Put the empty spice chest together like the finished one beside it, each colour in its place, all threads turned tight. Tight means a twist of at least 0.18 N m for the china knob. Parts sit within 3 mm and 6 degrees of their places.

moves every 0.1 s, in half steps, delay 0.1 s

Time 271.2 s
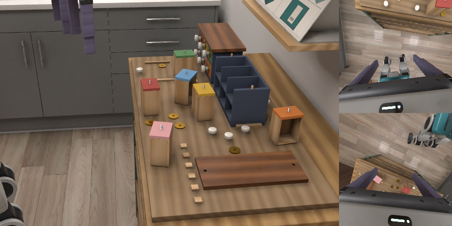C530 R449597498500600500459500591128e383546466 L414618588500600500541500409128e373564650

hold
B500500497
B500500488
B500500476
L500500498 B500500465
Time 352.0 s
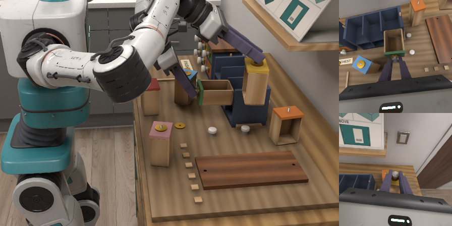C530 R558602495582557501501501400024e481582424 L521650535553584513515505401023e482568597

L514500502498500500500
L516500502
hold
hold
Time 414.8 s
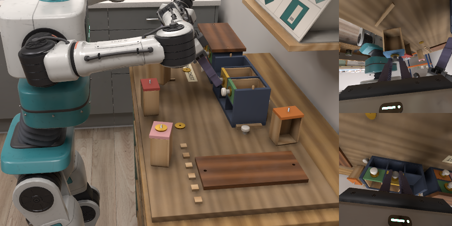C530 R542652557557582506484504599024e506590479 L492638589458557429586500449023e450608664

hold
hold
R502500500500500500518
hold
hold
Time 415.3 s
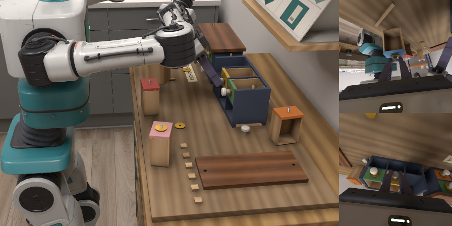C530 R542652557557582506484504599034e506590479 L492638589458557429586500449023e450608664

hold
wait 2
R498498500
R494492499
R490476499 L503500496501500496500
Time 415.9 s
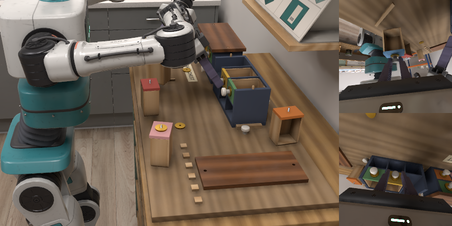C530 R541651558557582506484504599042e506590479 L492638589458557429586500449023e450608664

R484456498500500498500 L506502489504502488500
R487444494500498498500 L513506478510506475500
R498442488500498498500 L521510465516510460500
R524454471503498496500e493476465 L527512451523514449500
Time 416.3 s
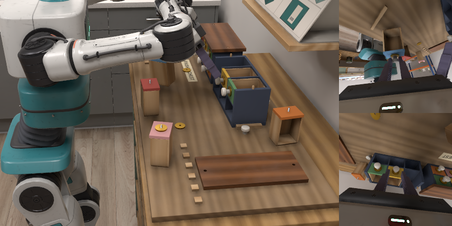C530 R539640556558581507483504598042e505585476 L495640584467569436583488445023e452606664

R554476449503496494500 L534512444529516439500
R581490427503496492540 L536512445531520438500
R600498409503496492540 L535514450530520444500e536466473
R609498402503496492540 L529522464532520448500
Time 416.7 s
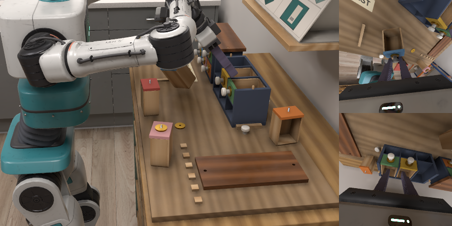C530 R556637541562578510480503598042e503585460 L502643573496590458563469429023e459599659

R611498399505494491540 L523530477533520452500
R609496402505494491525e474520426 L518544490535522454500
R602498407503496490500e479514449 L516556502539524453500
R584504423501498492500 L515564510545524452500
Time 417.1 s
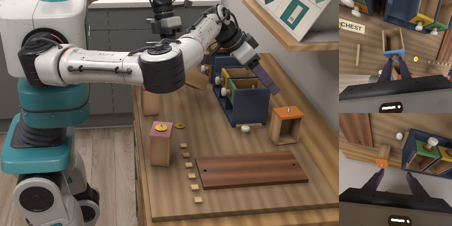C530 R580636520566574516476501597082e498590444 L507653570525595482538473412023e466596653

R561518444501498494500 L516564512549524452500
R537532467503498494500 L519554511544520460500
R516544486 L517542508535516469500
R504538499501500496500 L513528506525510479500
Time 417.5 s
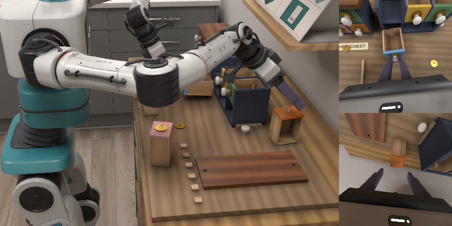C530 R589643511568571518475500597088e496595440 L510665572552585506518495402023e475598643

R500524502 L509514505514504490500
R498514502 L506504503505502497500
hold
hold
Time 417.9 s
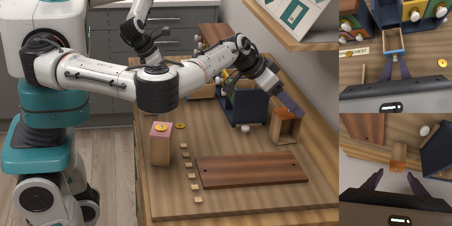C530 R589646511569570518475500597088e496597440 L511667573556582510516501401023e477599640

hold
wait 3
R502504500 L504498501
R502510500500498500500 L506498501502500498500
R502516500 L510498501
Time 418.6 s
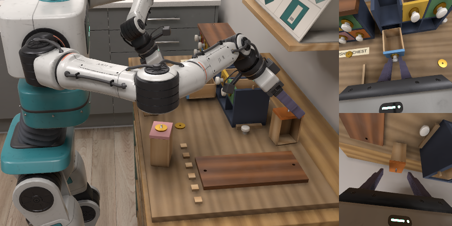C530 R589647512569571518474501597088e496598440 L512667573557582510516501401023e477599640

R502520500 L512498502
R500524502 L512500502
R500522500 L512500502500502500500
R500516500 L510500501
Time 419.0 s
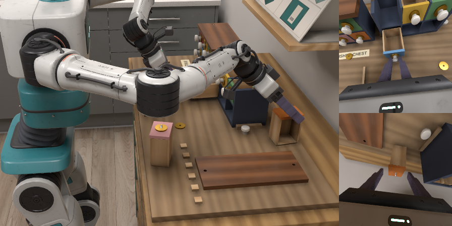C530 R589652512568571518474500597088e497600440 L515667573557582510515501401023e476598640

R500512500e500500500 L508498501
Re500496500
hold
hold
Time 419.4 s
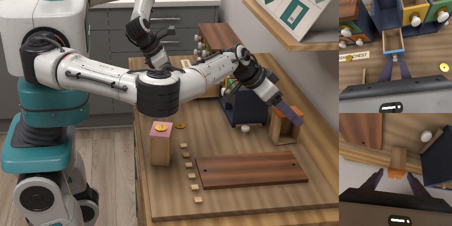C530 R589654512569570518474500597088e497600440 L516667573557582510515501401023e476598640

R500500500500500502460
R500500500500500502460
R500498500500500500460
hold
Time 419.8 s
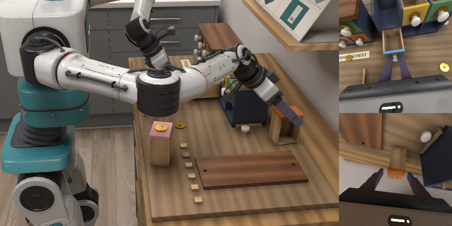C530 R589654512568571518474500597067e497600441 L516667573557582510515501401023e476598640

R500500498500500500460
R500500498500500500490
R500500498500500500490
R500500500500500500490
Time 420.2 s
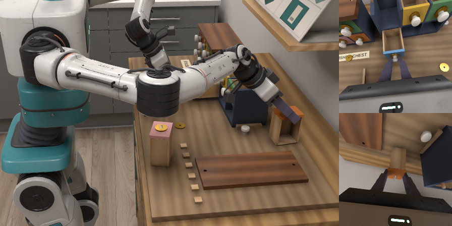C530 R589654511568571518474500597051e497600440 L516667573557582510516501401023e476598640

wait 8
L500498498
hold
hold
L510500499
L522500503
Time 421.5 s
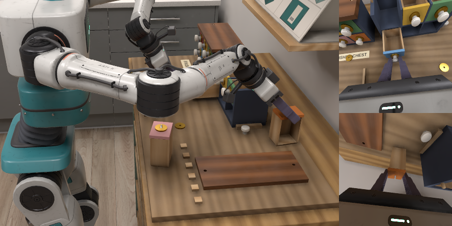C530 R589654512568571518474500597051e497600441 L516667573557582510516501401023e477598640

L534500505
L546498506
L556498506
L557498508
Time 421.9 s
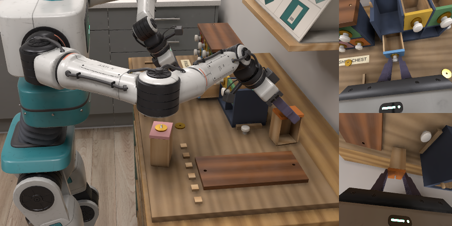C530 R589654512568571518474500597051e497600441 L524667574556582510516502401023e476598641

L553498508
L548498507
L538498503
L528500502
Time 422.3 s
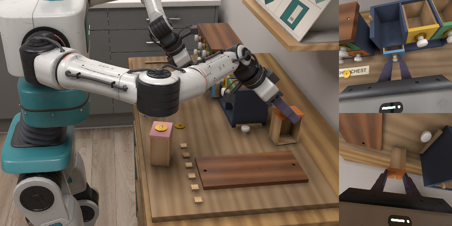C530 R589654512568571518474500597051e497600440 L536666576556582510516501401023e476597640

L518500501
L512500502
hold
hold
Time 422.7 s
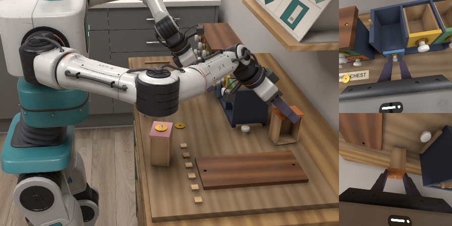C530 R589653512568571518474500597051e497600441 L538667577556582510515502401023e476598640

L500498500
L494498499
L492498499
hold
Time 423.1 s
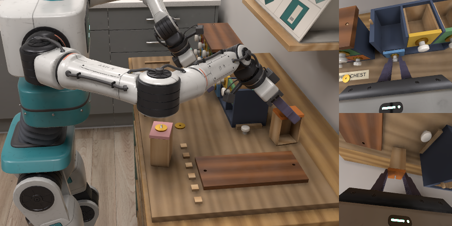C530 R589654512568571518474500597051e497600440 L537667576557582510515502401023e477598640

L500500500
L504500501
L506500501
L508500501
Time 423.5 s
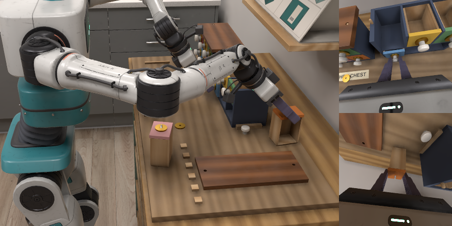C530 R589654512568571518474500597051e497600440 L538667577557582510515501401023e476598640

L508500501
hold
L508498501
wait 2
R500494500
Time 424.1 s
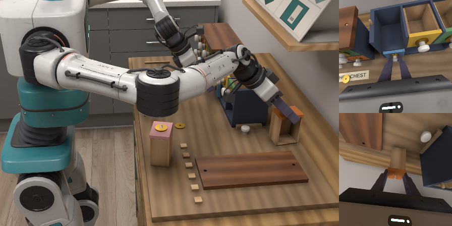C530 R589654512568571518474500597051e497600441 L538667577556582510515502401023e476598640

R494486499500498500500
R474468496500494500500
R451454493500488502500
R417454488499478504500
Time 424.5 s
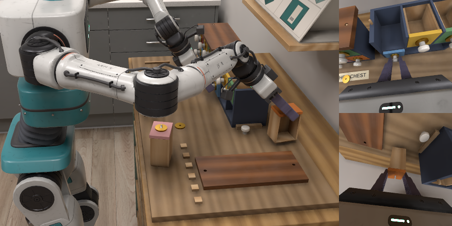C530 R585648511568571520471500596051e494597436 L538667577556582510515502401023e476598640

R389462484499470504500e437484420
R381478483500470502500e428490421
R387496484500474502500e431500434
R405520488500476502500 L508498501
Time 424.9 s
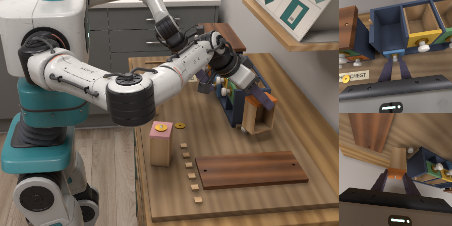C530 R562641508562572533452501588051e479596419 L538667577556582510515502401023e476598640

R421538491500478500500
R439550491502482500500
R454550494502488500500
R474536496500492500500
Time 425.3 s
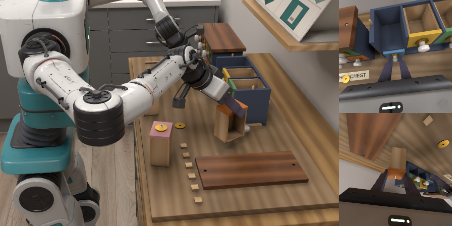C530 R545649505556571542440500580051e469600412 L538667577556582510515502401023e476598640

R490520499
R498510500
hold
hold
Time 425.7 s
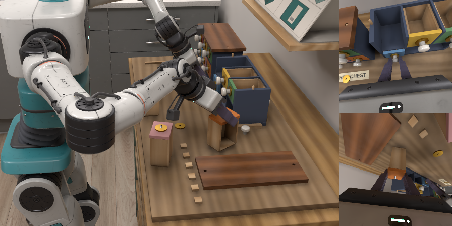C530 R543653505555571543438500578051e468601411 L538667577556582510515502401023e476598640

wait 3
R502502500
hold
hold
R502500498
hold
hold
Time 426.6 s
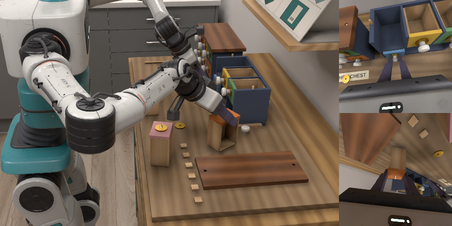C530 R543653505555571543438500578051e468601411 L538667577556582510515502401023e476598640

L504498501
L498498500
L498500500
hold
L502502500
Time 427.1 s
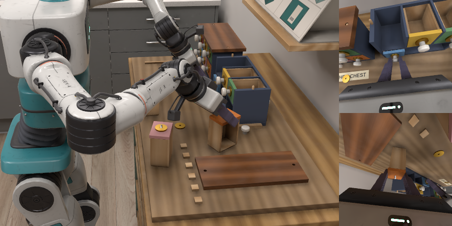C530 R543653505555571543438500579051e468601411 L538667577557582510515501401023e476598640

L504500501
L506500501
L508498501
L508498501
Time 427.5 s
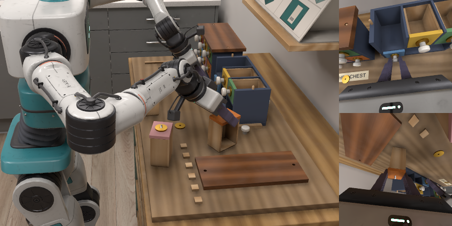C530 R543653505555571543438500579051e468601411 L539667577557582510515501401023e477598640

L506498501
L504500501
hold
hold
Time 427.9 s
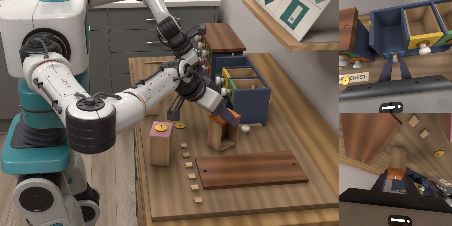C530 R543653505555571543438500579051e468601411 L540667577557582510515501401023e477598640

R500500500500500500518 L502500500500500500518
hold
hold
hold
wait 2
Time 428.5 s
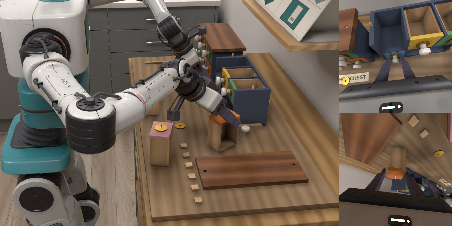C530 R543653505555571543438500578069e468601411 L540667577557582510515501401041e477598640

hold
R500498500 L496498499
R500494500 L494494499500500502500
R500482500500500502500 L492488499499498506500
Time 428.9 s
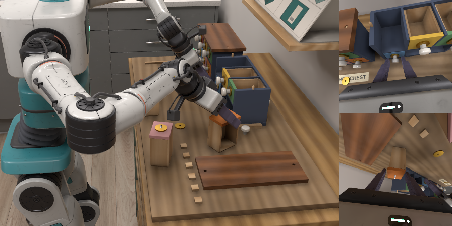C530 R543653505555571543438500579069e468601411 L540667577557582510515501401041e477598640

R499470496497500504500 L488484498499498510500
R493456481493500509500 L484480498498500516500
R483446461485500520500 L482476499497500522500
R471444431475500533500 L480476497493500533500
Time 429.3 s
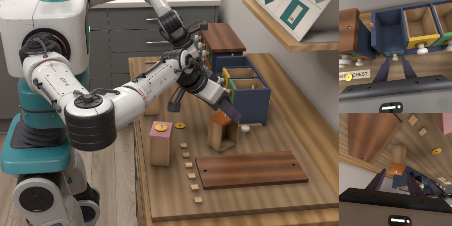C530 R542645502551576540438500579069e468597411 L537663576548587509516501401041e476595640

R457452403466500544500e509460509 L480480495492500543500
R447470379461500549500e507462509 L482482495492500545500
R440486368460500551500 L484484496492500541500
R446496381465500546500 L488488498495500534500
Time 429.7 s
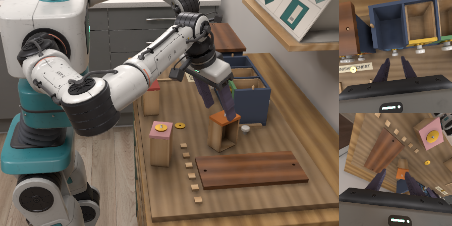C530 R532636479524595518438500579069e469590412 L533658576519598503516500401041e479593636

R457500405471500536500 L492492499496502528500
R474502440480500523500 L494494499495500520500
R488502472490500513500 L496496499499500510500
R493502489 L498498500499500504500
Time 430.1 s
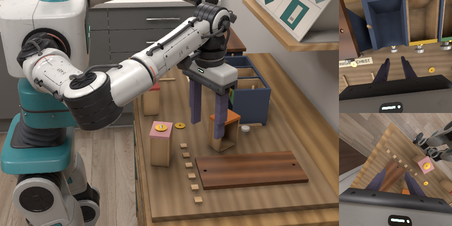C530 R525636462501600502438499578069e470589413 L531656575501600500515500401041e481593632

hold
hold
hold
B500500503
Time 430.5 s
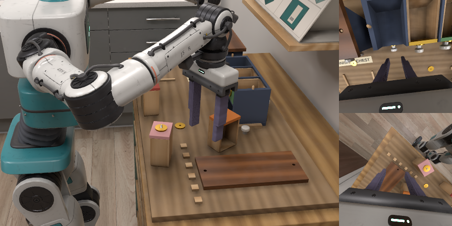C530 R524636461500600501438499578069e470589413 L531656575500600499515500401041e481593632

B500500513
B500500526
R502500502 B500500539
L499500504 B500500551
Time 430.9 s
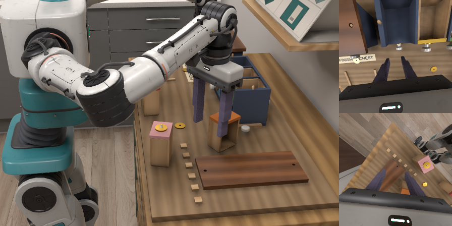C530 R529636470500600501432499574069e479589418 L528656584500600500522500403041e474593637

R502500502 B500500561
B500500567
R500500502 B500500571
B500500573
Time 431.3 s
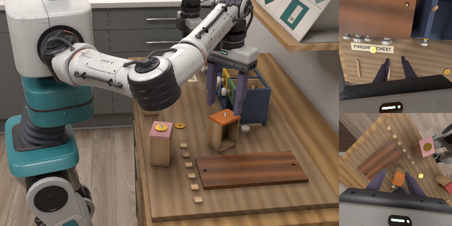C530 R540636496500600500419499559069e501589435 L515656608500600500541500409041e452593648

B500500572
B500500569
B500500562
B500500553
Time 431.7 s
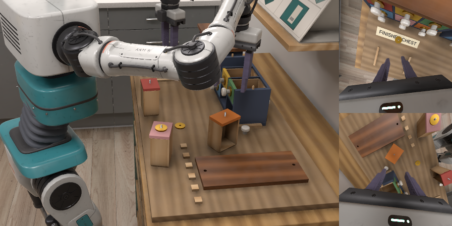C530 R546636525499600500408499540069e520589457 L498656629500600499560499420041e427593655

B500500542
R500500498500500500500 B500500530
L500500498 B500500517
R501500496 L503500496
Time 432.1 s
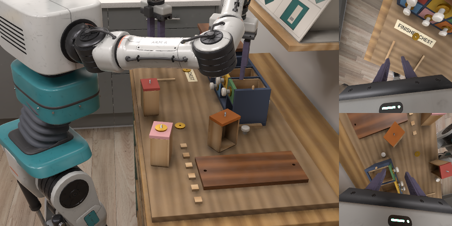C530 R546636539499600500405500531069e528589469 L488656637500600499567499426041e415593656

hold
hold
hold
L500500502
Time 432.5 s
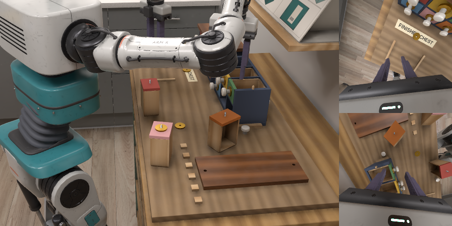C530 R546636538500600500405500531069e527589468 L489656637500600500567500426041e416593656

hold
hold
R501500492502502500500
R501502482504506501500
R504506458510514503500
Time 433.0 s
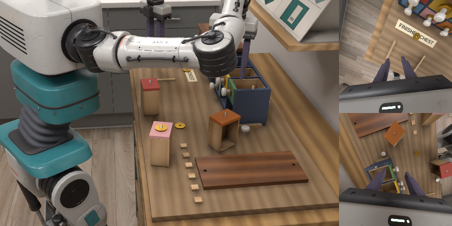C530 R546636537499600501405499532069e526590466 L489656637500600500567500426041e416593656

R506508430517524506500
R510510404523532511500
R512512387526536514460
R514516385528540516460
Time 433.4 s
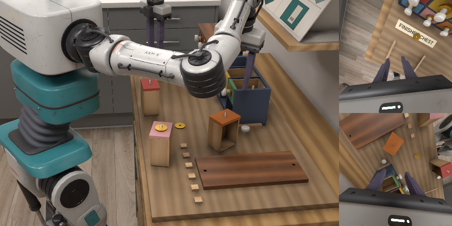C530 R548638520495599516414488549069e513599446 L489656637500600499567499426041e416593656

R521518396526540518460
R536526432525540522460
R556538474527540526465
R582550520526540528500
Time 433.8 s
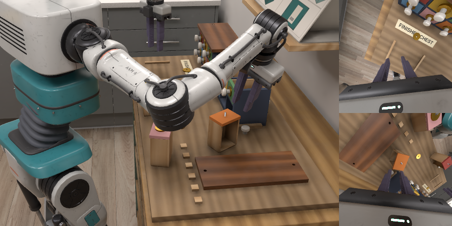C530 R554643501488591539436463567029e503604436 L489656637500600500567499426041e416593656

R597558554526540530500
R601560571524538532500
R599560573522534531500
R588554565518528527500e579496600 Le498500500
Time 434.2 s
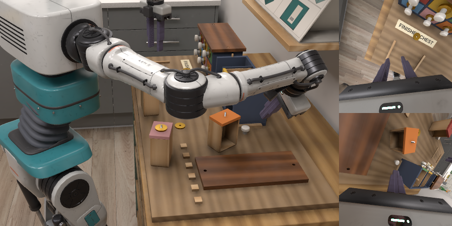C530 R575656512481578560469437572000e518601451 L489656637500600500567500426041e416593656

R573546555515522522500e566510602
R549528539510516514500e541520579
R523518521505508507500e518522541
R509508509
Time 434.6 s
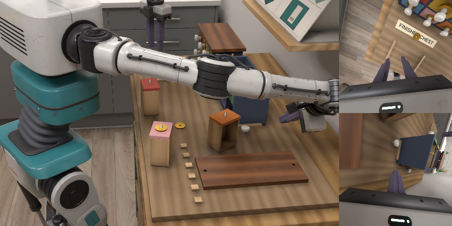C530 R588664522480568570490427568000e528604468 L489656637500600500567500426041e416593656

hold
R499500504500500500500
hold
hold
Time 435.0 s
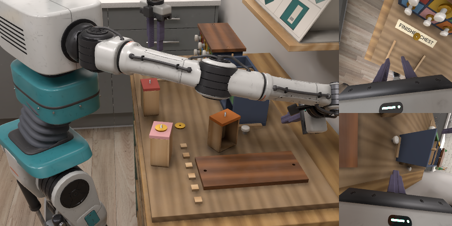C530 R589665523480568571491427567000e529605469 L489656637500600500567500426041e416593656

hold
hold
R500498498
hold
R500500500
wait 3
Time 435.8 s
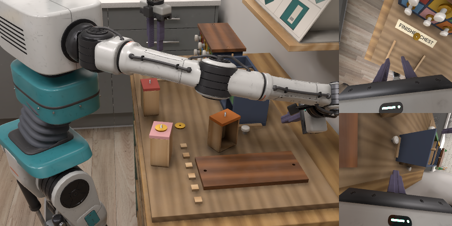C530 R589665523480568571491427567000e529605469 L489656637500600500567500426041e416593656

Re496508497
hold
Re496516497
hold
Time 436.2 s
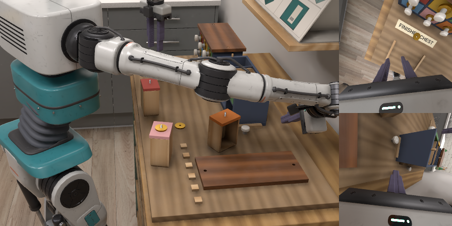C530 R589664523480568571491427567000e528607468 L489656637500600500567500426041e416593656

Re496518497
hold
Re496520499
hold
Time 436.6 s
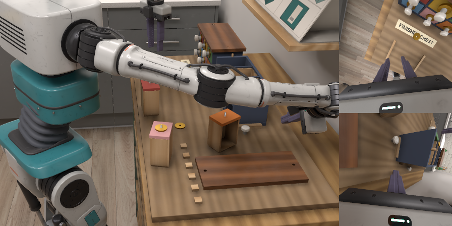C530 R589664523480568571491427567000e528611468 L489656637500600500567500426041e416593656

Re498516502
hold
Re499518504
Re499522506
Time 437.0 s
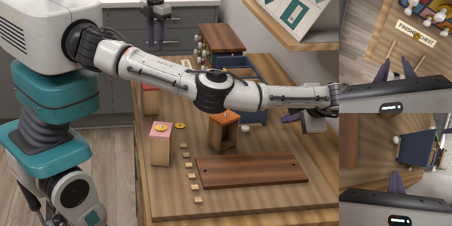C530 R589665523480568571491427567000e527614468 L489656637500600500567500426041e416593656

Re499520506
Re499516506
Re501518508
Re499518508
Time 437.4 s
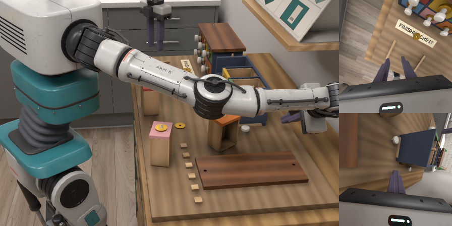C530 R589665523480568571491427567000e527618470 L489656637500600500567500426041e416593656

hold
hold
R500500502
R499500508
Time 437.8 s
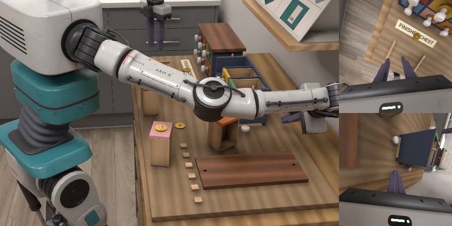C530 R589665523480568571491427567000e527619470 L489656637500600500567500426041e416593656

R497500522
R495500536
R493500549
R491500561500500502500
